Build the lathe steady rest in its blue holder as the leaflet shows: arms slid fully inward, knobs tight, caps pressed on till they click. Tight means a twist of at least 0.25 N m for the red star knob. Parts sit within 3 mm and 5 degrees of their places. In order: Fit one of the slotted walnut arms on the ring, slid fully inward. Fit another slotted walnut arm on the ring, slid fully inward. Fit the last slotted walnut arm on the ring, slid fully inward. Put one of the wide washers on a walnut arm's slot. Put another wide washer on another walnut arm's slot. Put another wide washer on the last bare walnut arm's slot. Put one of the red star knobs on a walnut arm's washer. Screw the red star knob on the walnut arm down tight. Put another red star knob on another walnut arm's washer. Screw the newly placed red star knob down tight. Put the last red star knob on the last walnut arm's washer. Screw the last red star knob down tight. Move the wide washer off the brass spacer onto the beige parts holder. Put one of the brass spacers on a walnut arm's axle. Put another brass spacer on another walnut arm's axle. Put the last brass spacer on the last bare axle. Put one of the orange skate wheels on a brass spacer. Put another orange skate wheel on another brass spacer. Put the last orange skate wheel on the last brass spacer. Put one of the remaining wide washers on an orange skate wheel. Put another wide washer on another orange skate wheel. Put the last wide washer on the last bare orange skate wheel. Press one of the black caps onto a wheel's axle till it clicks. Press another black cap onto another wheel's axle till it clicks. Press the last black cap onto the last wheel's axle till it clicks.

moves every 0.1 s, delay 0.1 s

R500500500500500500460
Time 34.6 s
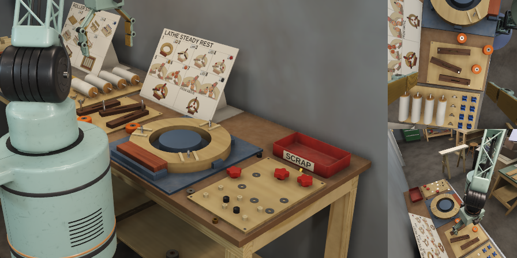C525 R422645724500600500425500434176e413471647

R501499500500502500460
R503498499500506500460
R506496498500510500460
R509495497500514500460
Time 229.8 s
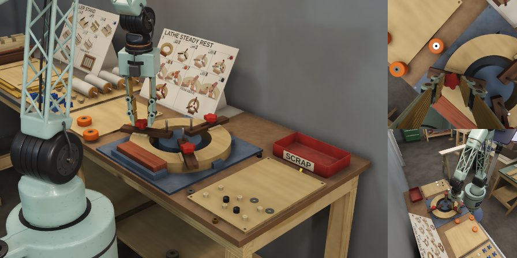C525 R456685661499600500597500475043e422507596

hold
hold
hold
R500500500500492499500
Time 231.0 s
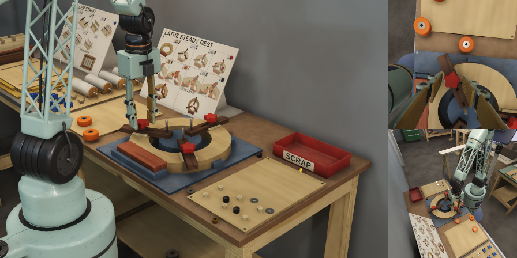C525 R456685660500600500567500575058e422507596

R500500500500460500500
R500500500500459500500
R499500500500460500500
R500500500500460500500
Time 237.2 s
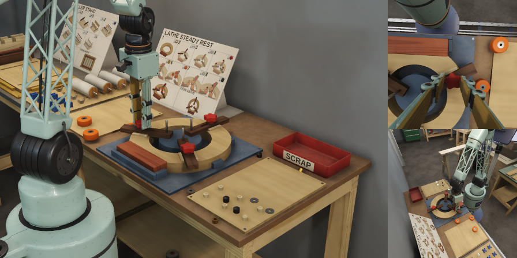C525 R456685660500600500447500585043e422507596

R501500501500539500500
R501500501500539499500
R501500501500539499500
R501500501500539499500
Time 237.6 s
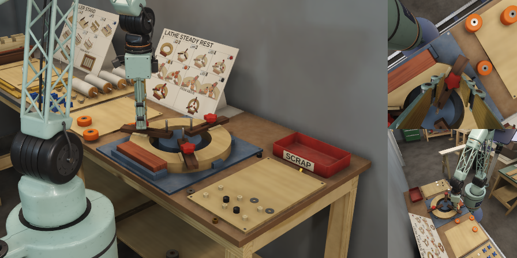C525 R456685660500600500505500600043e422507596

R501500501500539500500
R501500501500539500500
R501500501500539500500
R501500501500539500500
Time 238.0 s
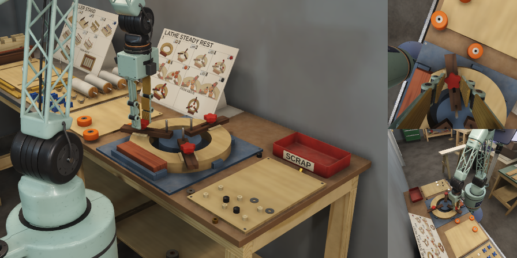C525 R456685660500600500561500579043e422507596

R501500500500539500500
R501500500500540500500
R501500500500540500500
R501500500500540500500
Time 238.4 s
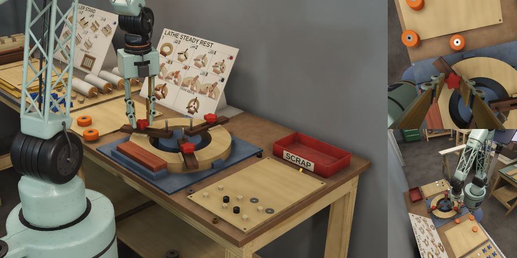C525 R456685661500600500595500530043e422507596

R500500500500540500515
R500500500500529500500
hold
R500500500500502500500
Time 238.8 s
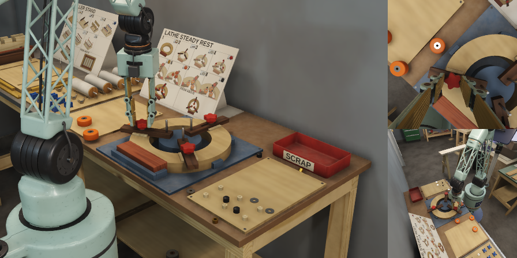C525 R456685661500600500597500474058e422507596

R500500500500499500500
R500500500500487500500
R501500500500471500500
R500500500500462500500
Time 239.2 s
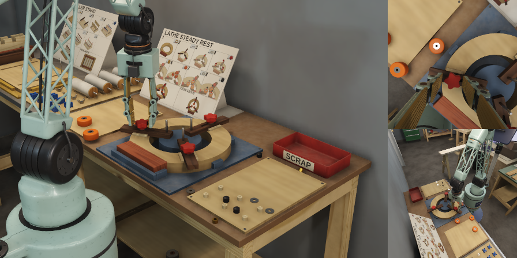C525 R456685661500600500599500488058e422507597

R500500500500459500500
R500500500500459500500
R501500500500460500500
R500500500500460500500
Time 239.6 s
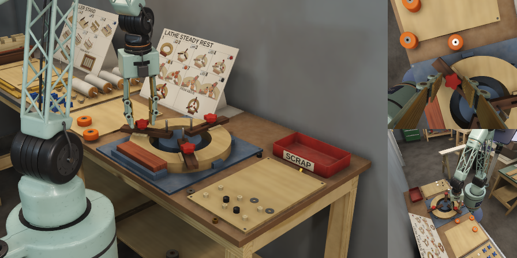C525 R456685661500600500588500548058e422507597

R500500500500460500500
R500500500500460500500
R500500500500460500500
R500500500500460500500
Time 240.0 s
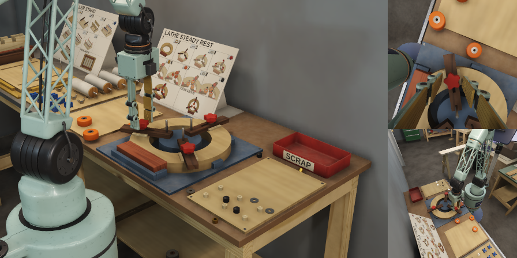C525 R456685661500600500551500586058e422507597

R500500500500460500500
R500500500500460500500
R500500500500460500500
R501500500500460500500
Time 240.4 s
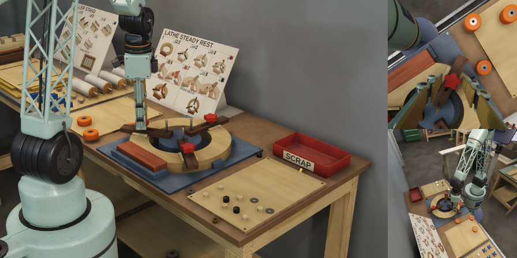C525 R456685661500600500483500599058e422507597

R501500499500460500500
R500500499500460500500
R500500500500460500500
R500500500500460500500
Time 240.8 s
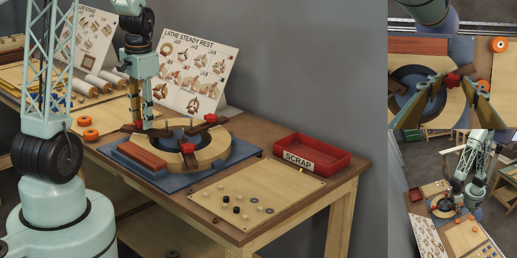C525 R456685660500600500435500576058e422507596

R500500500500460500500
R500500500500460500500
R500500500500460500500
R500500500500460500500
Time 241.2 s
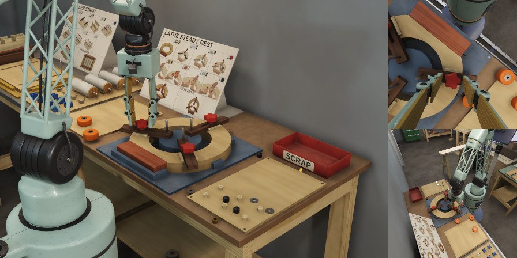C525 R456685661500600500403500524058e422507596

R500500500500460500500
R501500500500460500500
R501500500500460500500
R500500500500460500500
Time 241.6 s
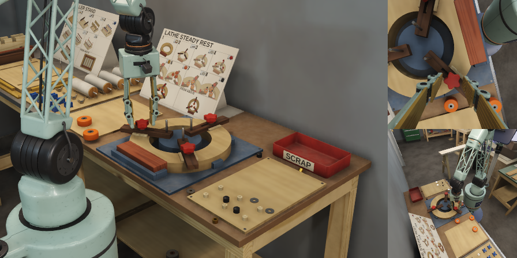C525 R456685660500600500410500456058e422507597

R500500500500460500500
R500500500500460500500
R500500500500460500500
R500500500501460500500
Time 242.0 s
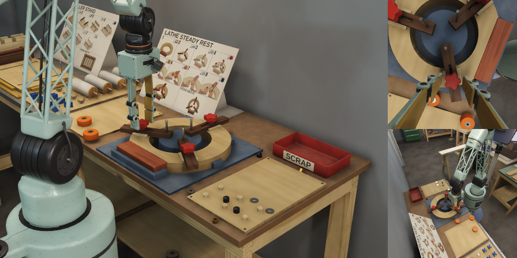C525 R456685661500600500452499412058e422507597

R500500499501460500500
R500500499500460500500
R500500500500460500500
R501500500500460500500
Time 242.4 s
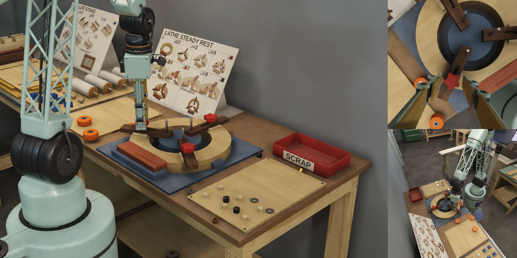C525 R456685660500600500512500401058e422507596

R501500500500460500500
R500500500500466500500
R500500500500482500500
hold
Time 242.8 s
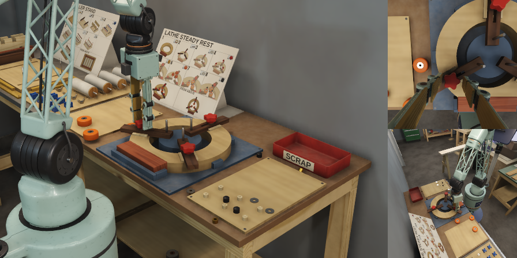C525 R456685660500600500559500419058e422507596

hold
hold
R500500500500496500500
R500500500500491500475
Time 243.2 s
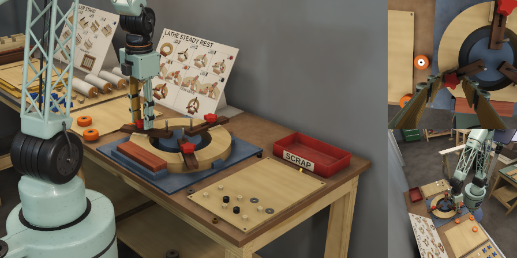C525 R457685660500600500562500422058e422507597

hold
R500500500500498500500
hold
R500500500
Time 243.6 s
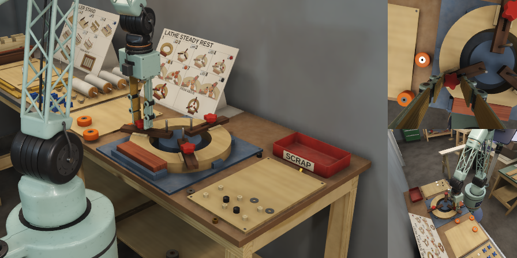C525 R456685660500600500569500427044e422507597

hold
R500500500500503500500
R500500500500517500500
R500500500500533500500
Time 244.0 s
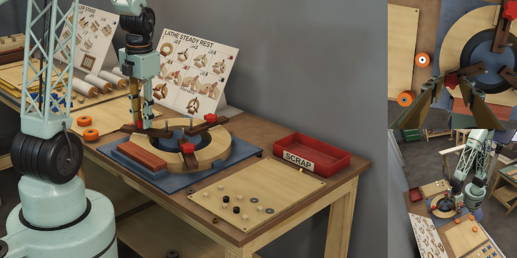C525 R456685660500600500565500424043e422507597

R499500500500540500500
R499500500500541500500
R499500500500540500500
R499500501500540500500
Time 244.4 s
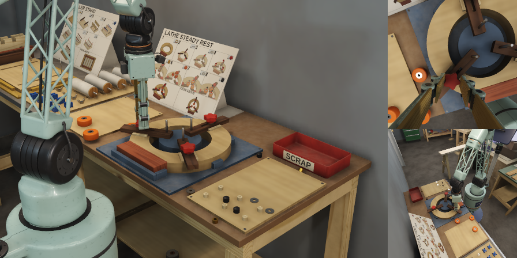C525 R456685660500600500518500402043e422507596

R499500501500540500500
R499500501500540500500
R499500501500540500500
R499500501500540500500
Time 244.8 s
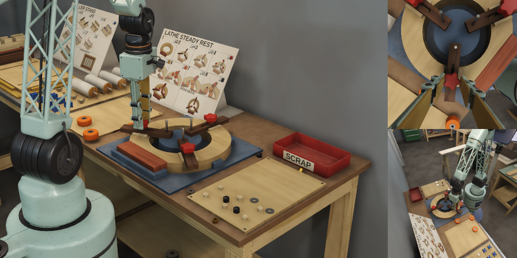C525 R456685660500600500458500409043e422507596

R499500502500539500500
R500500502500539500500
R500500502500539500500
R500500502501539501500
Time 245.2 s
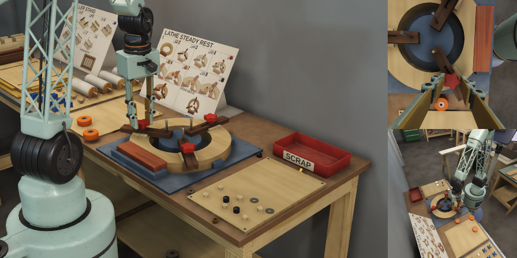C525 R456685660500600500410500456043e422507596

R500500502501539500500
R500500502500539500500
R500500502500540500500
R501500502501540500500
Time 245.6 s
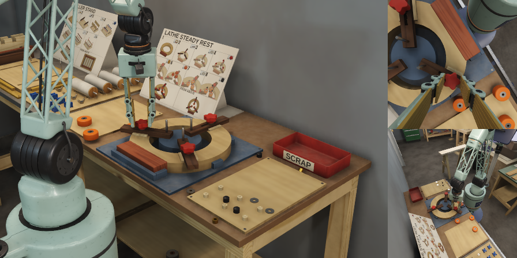C525 R456685660500600499400500507043e422507597

R501500502501540500500
R501500502501540500500
R501500502501541500500
R501500502501541500500
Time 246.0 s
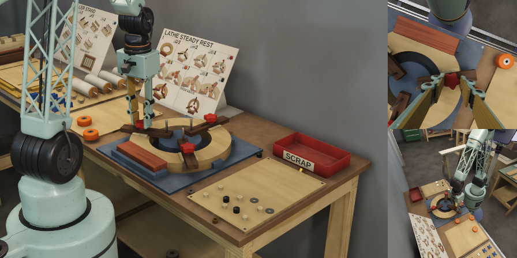C525 R456685661500600499428500570043e422507597

R502500502501540500500
R502500502501540499500
R502500501501541499500
R502500501500541499500
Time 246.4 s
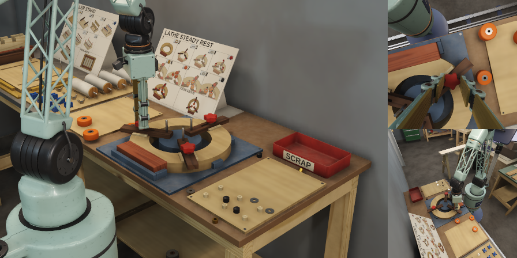C525 R456685661500600500483500599043e422507597

R502500501500540500500
R502500501500540500500
R502500501500540499500
R502500500500540499500
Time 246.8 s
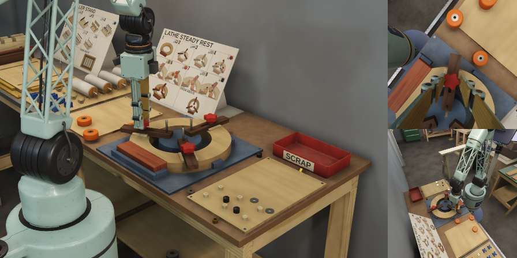C525 R456685661500600500544500590043e422507597

R502500500500539500500
R502500500500536500500
R501500500500535499500
R501500500500535499500
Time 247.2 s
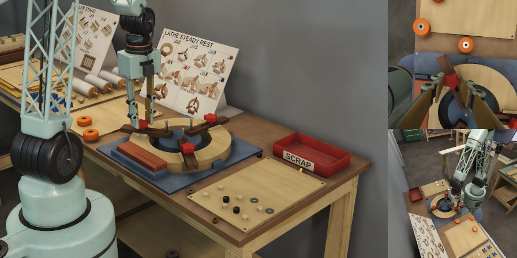C525 R456685661499600500582501558043e422507597

R501500500500525500500
R501500500500511500500
hold
hold
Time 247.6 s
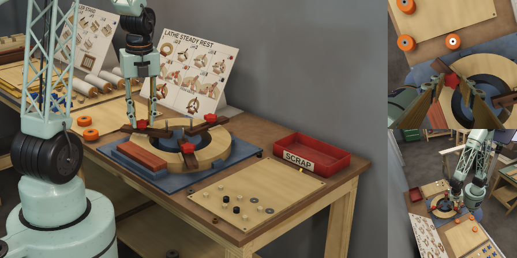C525 R456685661499600499596501527044e422507597

R501500501501509499500
R501500501501516499500
R501500501500512500500
hold
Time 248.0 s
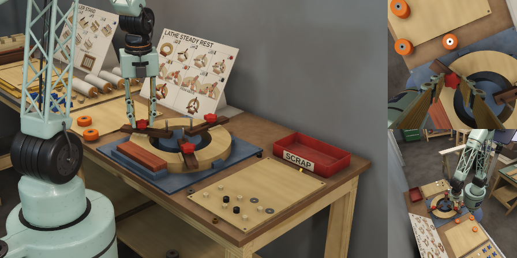C525 R456685661500600500599500514044e422507597

hold
R502500501501501499514
hold
hold
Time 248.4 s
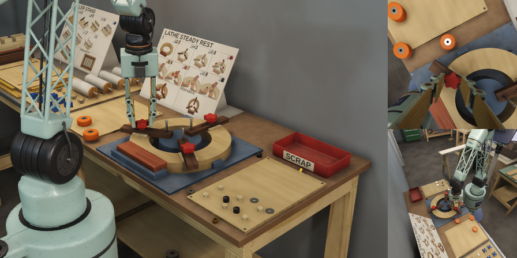C525 R456685661500600500599500512049e422507597

R500500500
R499498500500500500481
R500490500500499500500
R501480498501498501500
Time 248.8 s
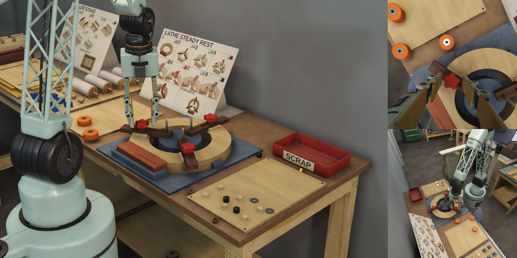C525 R457685661500600500599500512058e421507596

R505474491504496505500
R510474483506493508500
R514483477507492508500
R514493475506493506500
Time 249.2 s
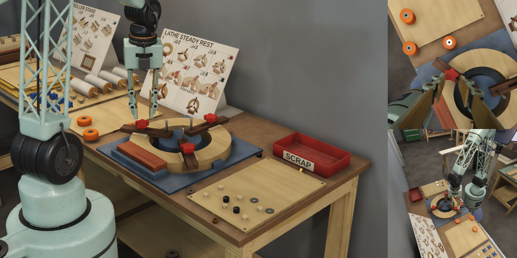C525 R460674656492599507598506520039e419504582

R516498474505493505500
R516499472504494505500
R517501471504494505500
R517502471504494504500
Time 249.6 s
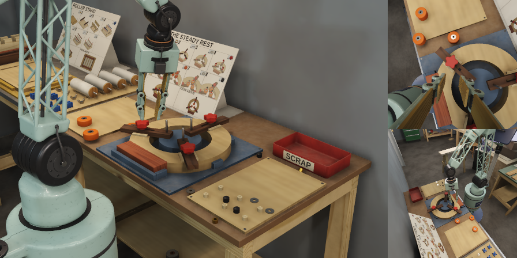C525 R465673646483598515595512529039e421504578

R516503472504494504500
R516503471503494504500
R517503471503494504500
R517502471504494504500
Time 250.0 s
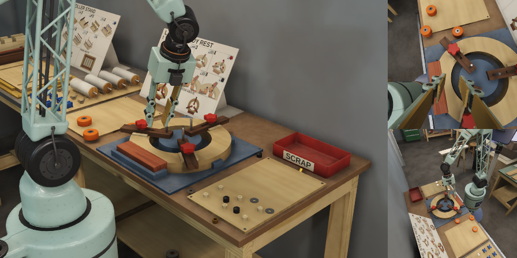C525 R474673632474594523590516540039e429505575

R517503471504494504500
R517503469504494504500
R518503469504494504500
R519503468505494504500
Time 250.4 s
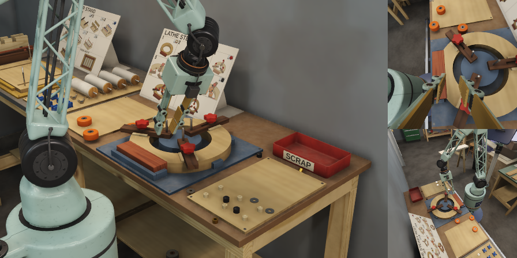C525 R481674619465589529586517549039e441507572

R519503466506493504500
R521503464507493505500
R522503462507492505500
R524503459508492506500
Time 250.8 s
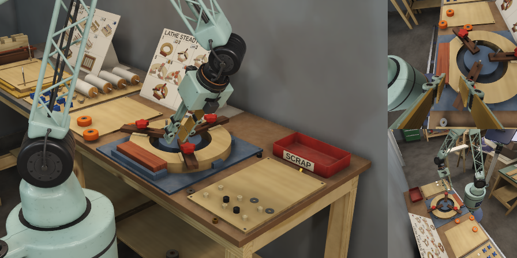C525 R490675604457582537580516558039e457512565

R525503456509492506500
R527505454510492506500
R525507455511491506500
R525512457512491506500
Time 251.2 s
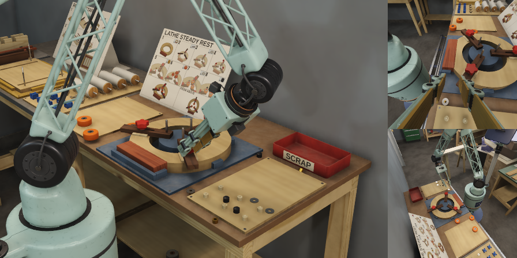C525 R499675587448573544573511567039e474518556

R520520466512492506500
R514527476512493506500
R507527487509494504500
R503522494505496502500
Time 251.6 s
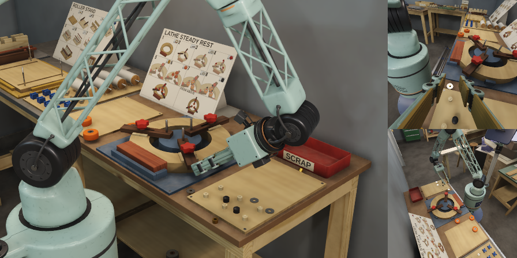C525 R508683572437559551565502576039e498534542

R499512499502498501500
R500505500
R500501500499500499500
hold
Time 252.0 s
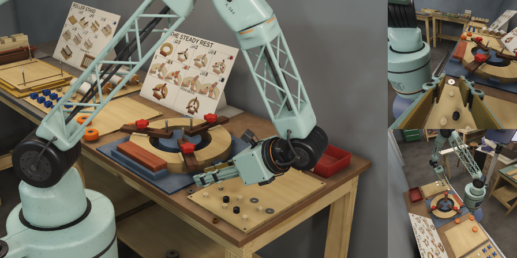C525 R509689571434553552562500578039e507541539

R499501500
R493503505
R487507511
R481511516
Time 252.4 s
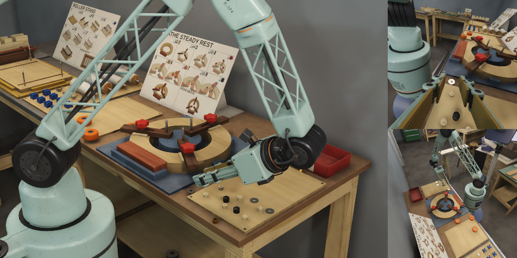C525 R507690572434554552562500578039e506541540

R479514517
R484516513
R492517507
R498516502
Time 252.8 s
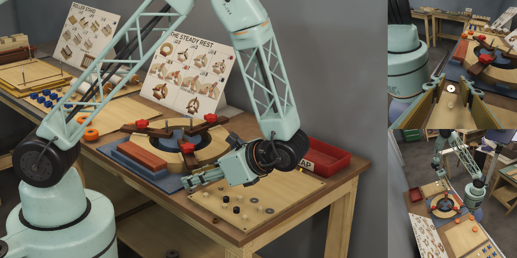C525 R500695578434554552562500578039e508542543

R499512500
R500507499
hold
hold
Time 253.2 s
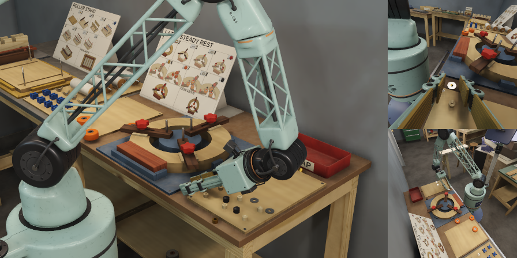C525 R499701579434554552562500578039e512545542

R500500500500500499483
hold
hold
hold
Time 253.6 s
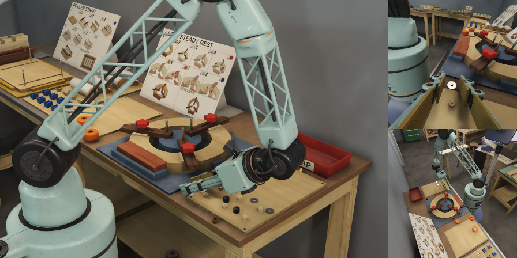C525 R499701579435555552562499578039e511545542

hold
hold
R500499500
R500490500500500500497
R500480500
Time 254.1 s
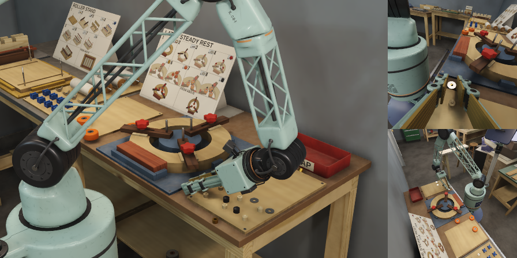C525 R499700579435555552562499578024e510544542

R500476500
R500478500
R500486500500500501500
hold
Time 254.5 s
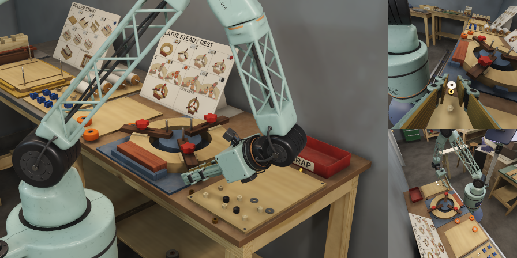C525 R499691579435556552562499578024e503538544

hold
hold
R509499503
R521498507500501501500
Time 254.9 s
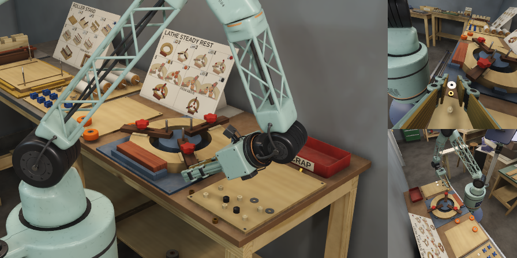C525 R500690579435555552562500578024e504538544

R534498512500502501500
R543498515501502500500
R548498517501503500500
R549499516501504500500
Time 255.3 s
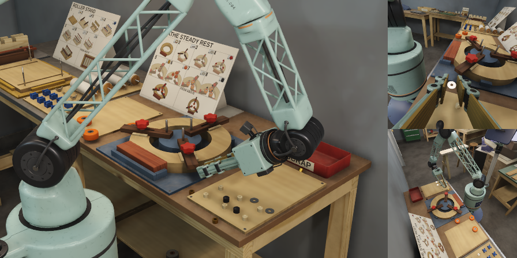C525 R513689583435555553563501577024e508541547

R550504517501504500500
R546511516501505499500
R532521511502505499500
R516526505502504499500
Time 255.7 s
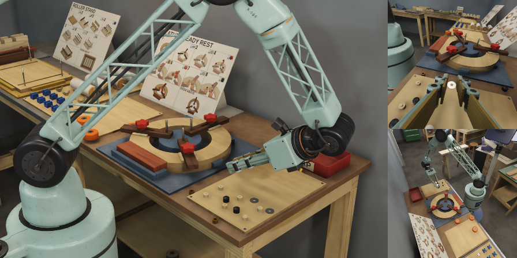C525 R536692591437555555566501575024e520552551

R507524502
R501515501
R499507500500502499500
hold
